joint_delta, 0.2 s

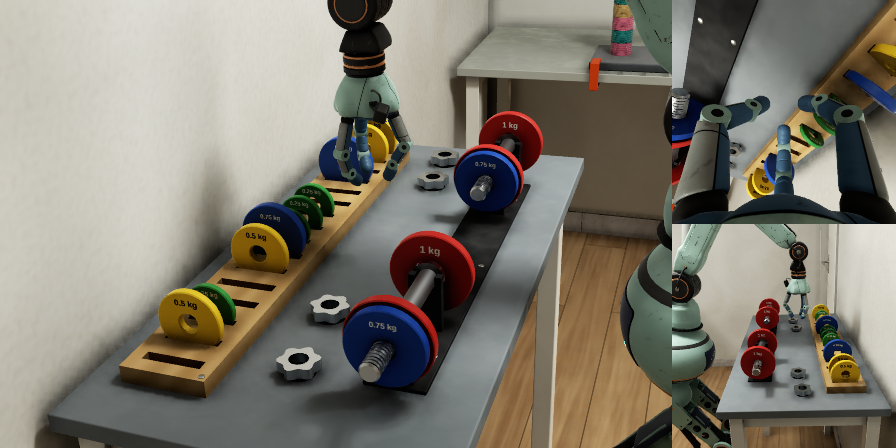R joints 1 14 109 1 48 -5, 431 -10 140, -1 0 -100, 100 5 -1, 38, tips 0 -27 147, 23 13 147, -23 13 147. Torso joints 245. Base. Camera 0 1163 635, 35 -84 -42, -93 -36 -6

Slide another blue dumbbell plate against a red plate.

R476534440496521322499t500500500i500500500m501500499
